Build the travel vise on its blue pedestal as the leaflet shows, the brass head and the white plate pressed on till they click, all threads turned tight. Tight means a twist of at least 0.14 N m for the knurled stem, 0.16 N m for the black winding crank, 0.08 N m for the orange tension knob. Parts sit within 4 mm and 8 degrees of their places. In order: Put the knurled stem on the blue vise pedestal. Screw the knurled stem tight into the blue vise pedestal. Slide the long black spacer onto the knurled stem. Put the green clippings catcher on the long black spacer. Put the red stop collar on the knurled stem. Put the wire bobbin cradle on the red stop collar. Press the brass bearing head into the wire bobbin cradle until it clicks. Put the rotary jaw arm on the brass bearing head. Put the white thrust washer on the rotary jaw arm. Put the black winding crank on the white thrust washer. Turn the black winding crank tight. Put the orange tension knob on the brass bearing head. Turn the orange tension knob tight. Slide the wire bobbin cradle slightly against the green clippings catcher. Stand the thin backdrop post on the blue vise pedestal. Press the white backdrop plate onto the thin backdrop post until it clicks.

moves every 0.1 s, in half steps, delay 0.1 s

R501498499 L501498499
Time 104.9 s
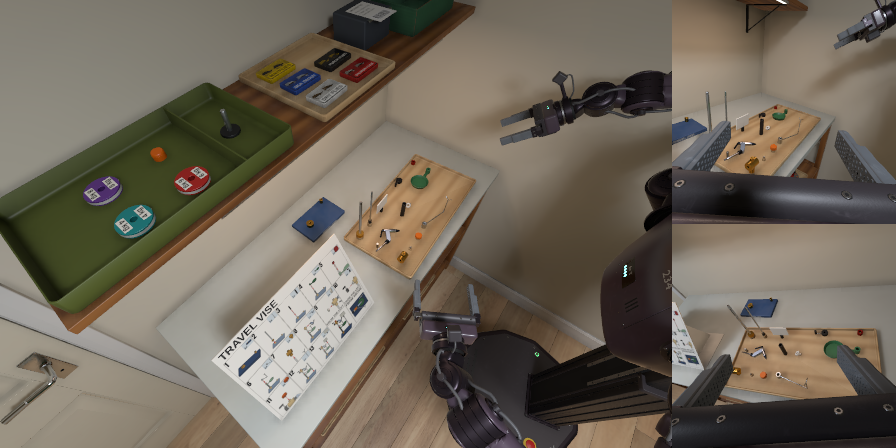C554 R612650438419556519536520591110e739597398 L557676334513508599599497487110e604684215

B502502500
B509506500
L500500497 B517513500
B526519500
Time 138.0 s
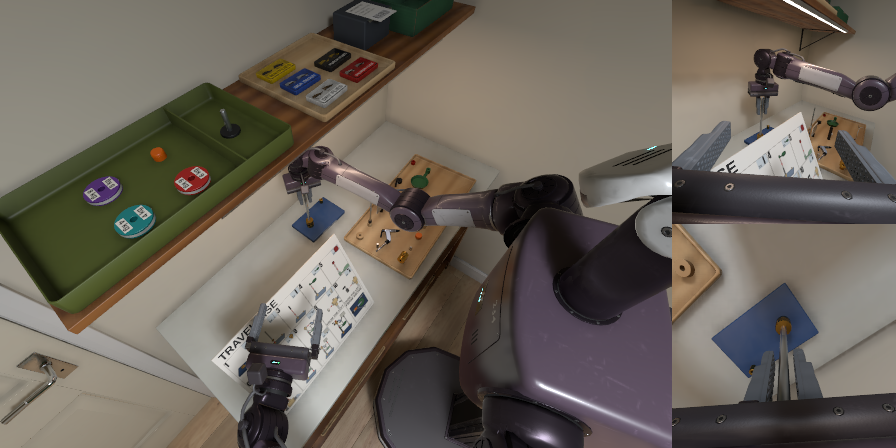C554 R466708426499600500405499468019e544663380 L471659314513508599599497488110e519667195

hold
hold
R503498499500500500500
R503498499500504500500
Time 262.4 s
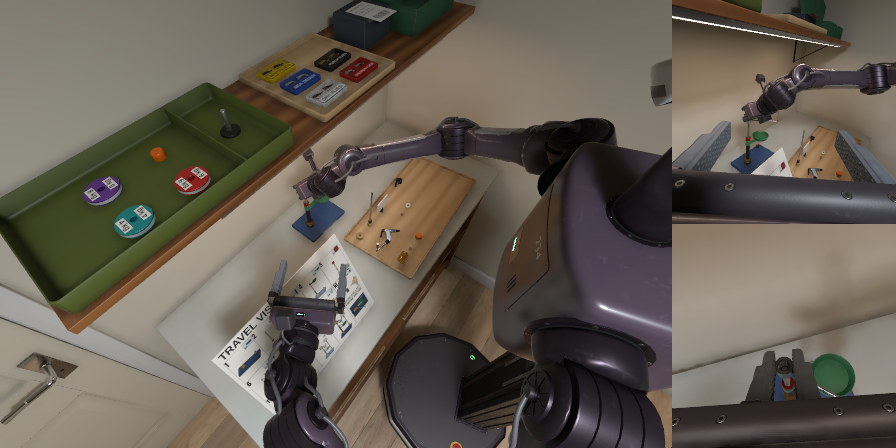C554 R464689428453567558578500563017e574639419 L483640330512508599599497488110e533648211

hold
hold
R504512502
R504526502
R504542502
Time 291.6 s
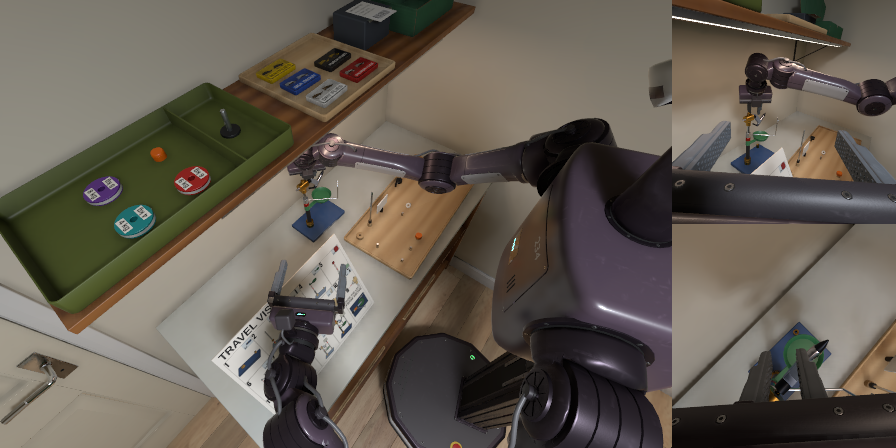C554 R470687439495589545599497516025e562649399 L483640330512508599599497488110e533649211

R515484491
R523470482502500501503
R526458489509496504500
R522454505516492509505
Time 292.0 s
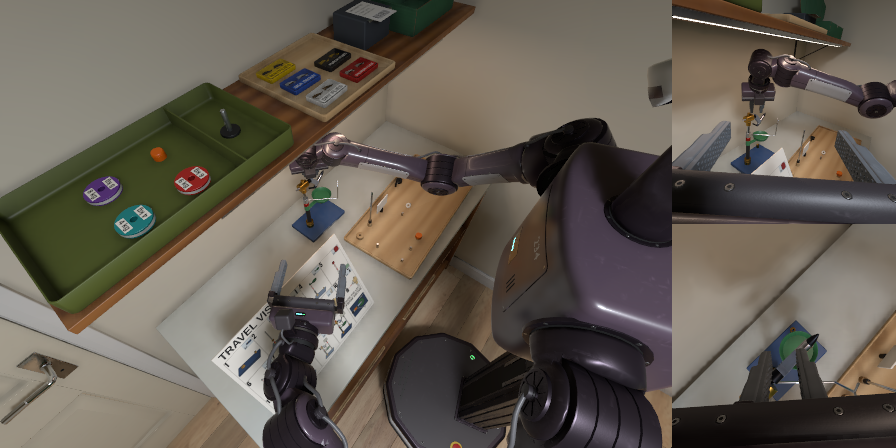C554 R473683436494589546599498517025e564651399 L483640330512508599599497488110e533649211

R509462530523490512500
R494476554529486514507
R488482564530486517500
R488480564530486517503
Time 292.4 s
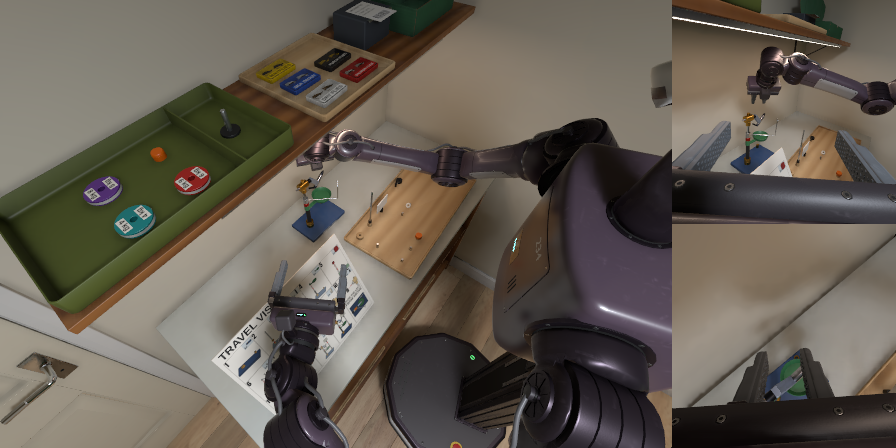C554 R473676445481577561597503526033e572652407 L484640330512508599599497488110e533649211

R489478563530486517500e531474546
R490478559530484517500
R493480558530484517500
R496482559528482516503
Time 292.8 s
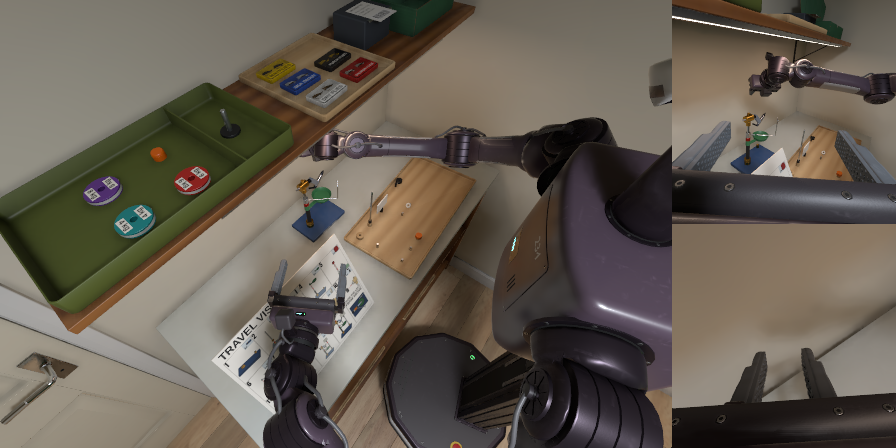C554 R470671458465558573592508538036e580646418 L483640330512508599599497488110e533648211

R502486557527478514500
R510492554524474510500
R522498546519470506500
R534508536513466501504
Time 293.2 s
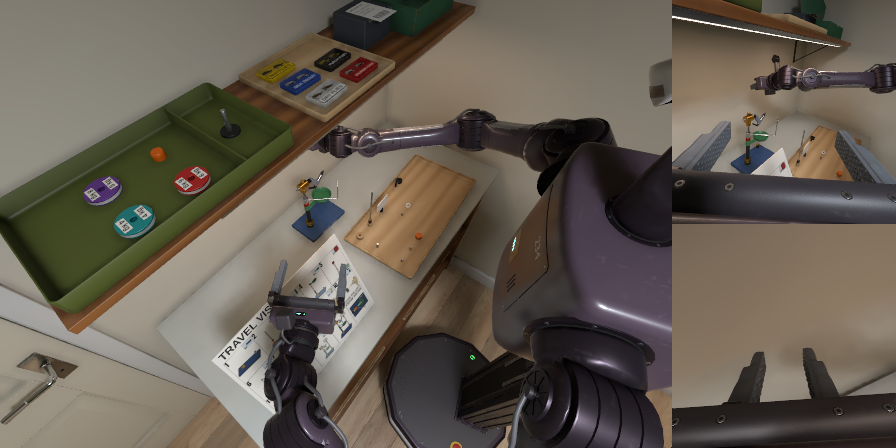C554 R471669471447540575583507555039e589639427 L483640330512508599599497488110e533648211

R545516526507464494500
R552522516500464489500
R554528506496466485500
R556530500492468483500
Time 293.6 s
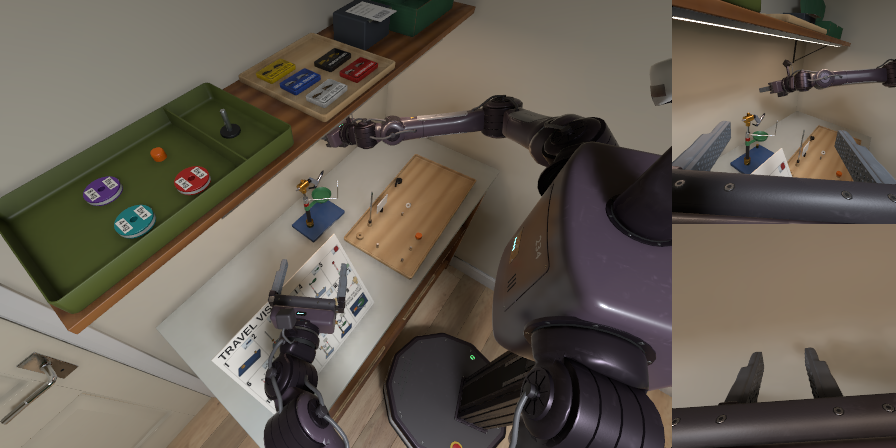C554 R481674476431541559565501576043e606634433 L484640330512508599599497488110e533648211

R558532496493468482500
R558532497491468481500
R559532495491468481500
R561532495493470482500
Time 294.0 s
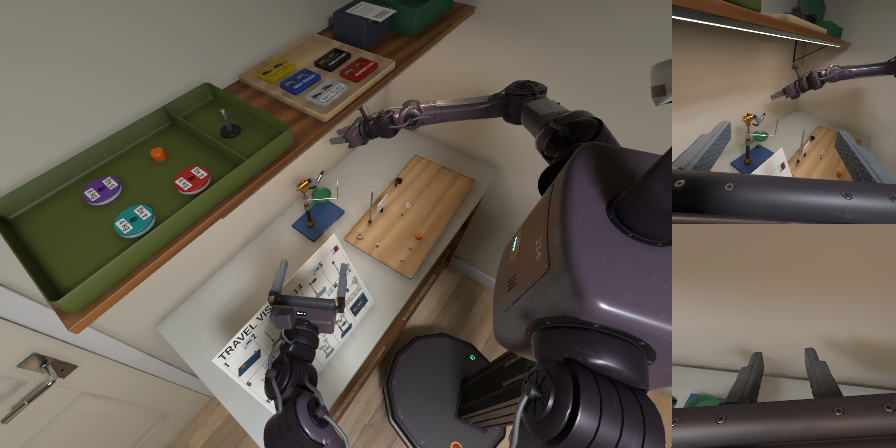C554 R493681476425554538545499589043e618626436 L484640330512508599599497488110e533648211

R564534493493468482500
R565534491493468482500
R566534489493468482500
R568536483494466482500
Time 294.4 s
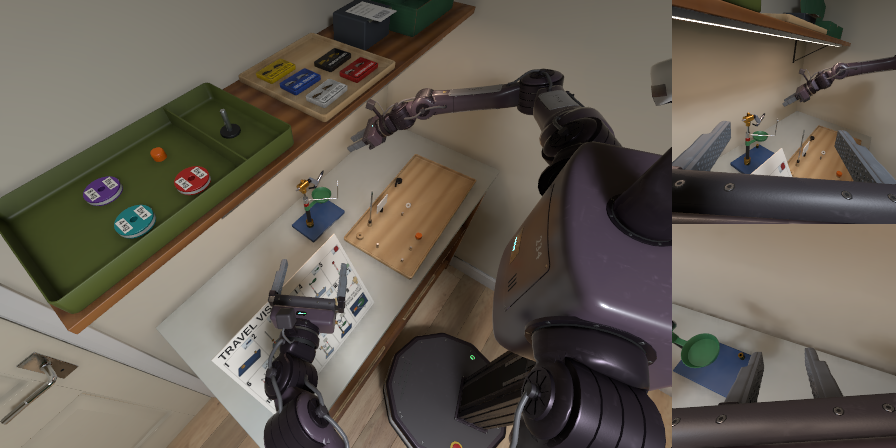C554 R507689475427566517522499598043e625619436 L484640330512508599599497488110e533648211

R571540480496466483500
R576544476498466484500
R578546470499464487500
R580548465500464489500
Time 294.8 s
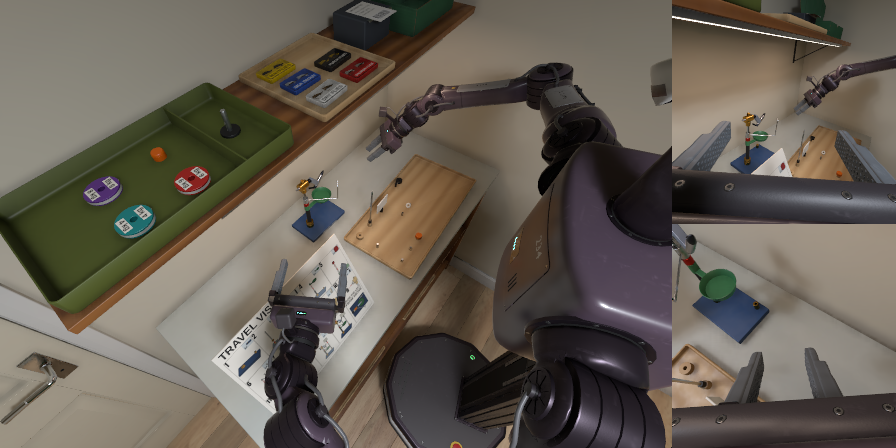C554 R523699470434575497495500600043e628615436 L484640330512508599599497488110e532649211

R581550458502464490500
R584550455504464491500
R584552455503464493500
R584552455503464493500
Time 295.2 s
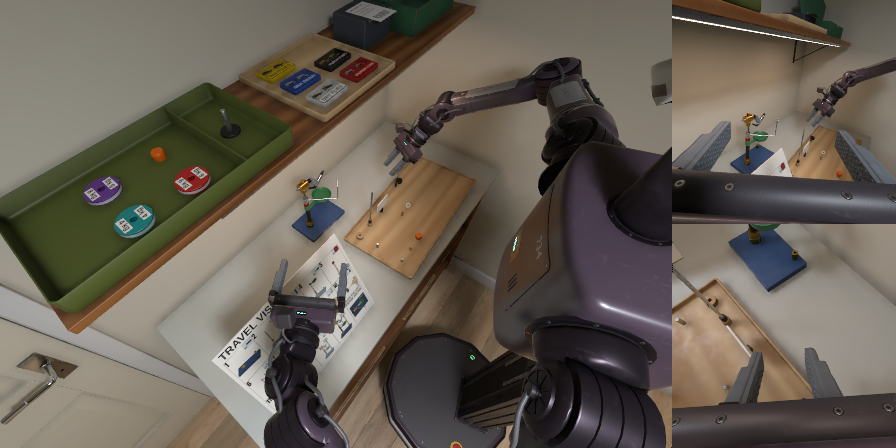C554 R542710462443580481468500595043e632612436 L484640330512508599599497488110e532649211

R583552457503464493500
R580548460503466493500
R567540466503472493500
R550530474502478494500
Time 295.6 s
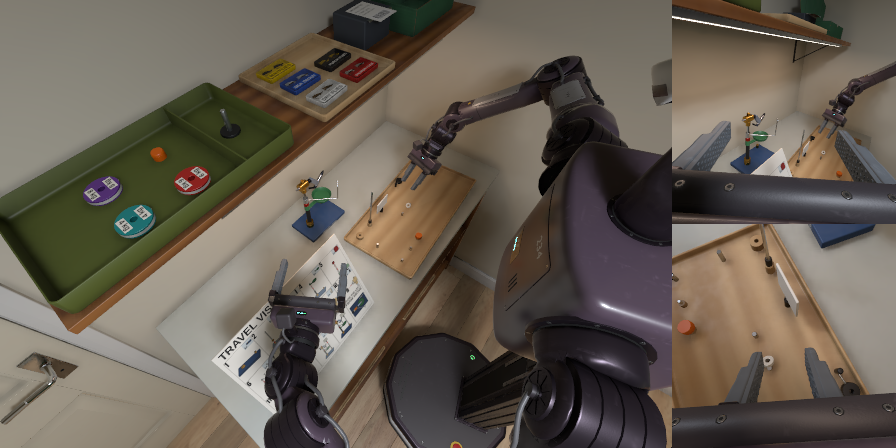C554 R559722453454583469444500583043e634611435 L484640330512508599599497488110e532649211

R529516482
R509504493500496500500
R501498498
hold
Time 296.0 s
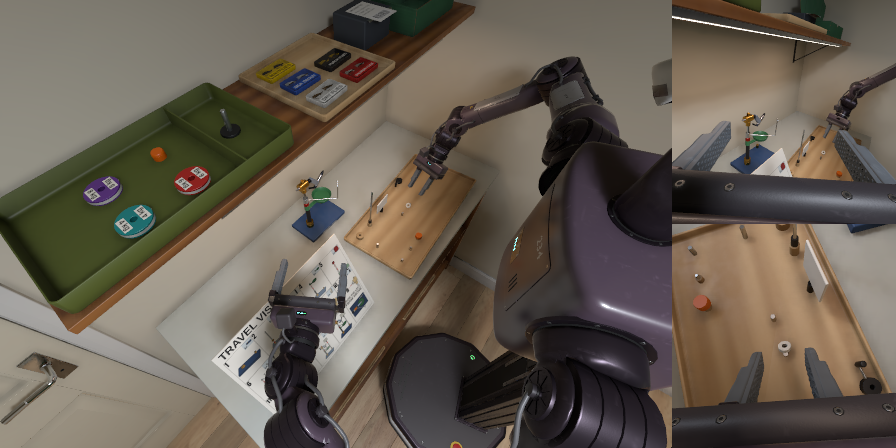C554 R565725451458584466438500578043e634612435 L484640330512508599599497488110e532649211

hold
hold
R500496496
R498496495
hold
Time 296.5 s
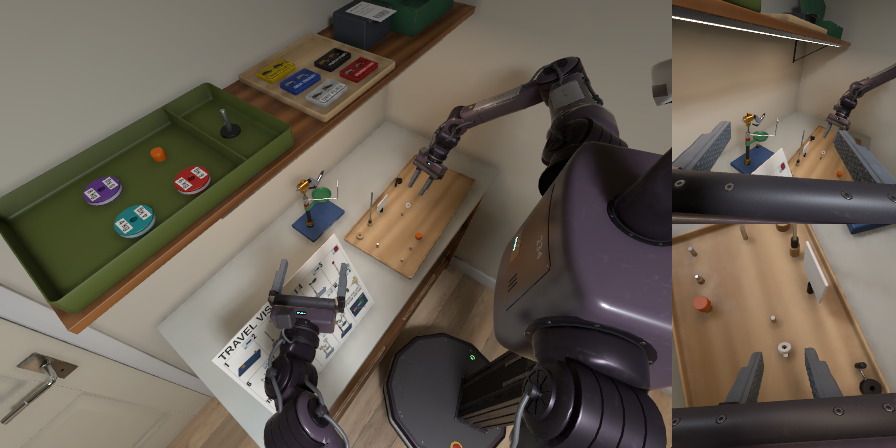C554 R564725451458584466438500578043e634612435 L484640330512508599599497488110e532649211

hold
hold
R497514492500502500500
R492532488498504504500
R487544484498504506500
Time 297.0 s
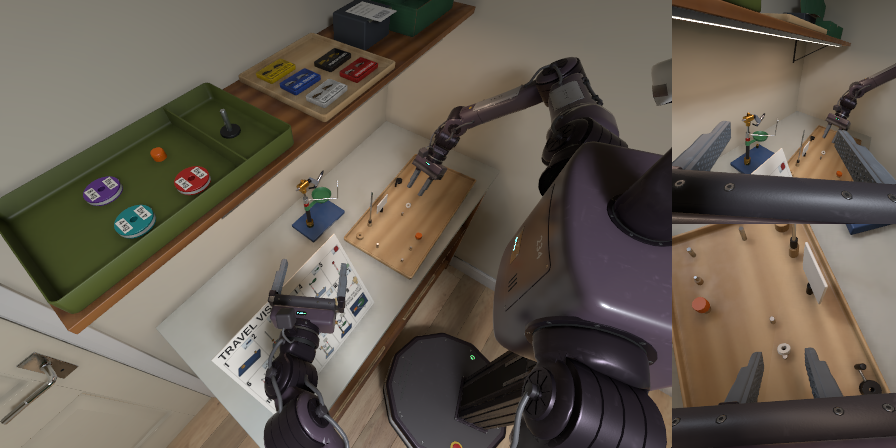C554 R563726450458584466438500579043e634613435 L484640330512508599599497488110e532649211

R486548483498504506500
R487544486
R488534486
R490528487
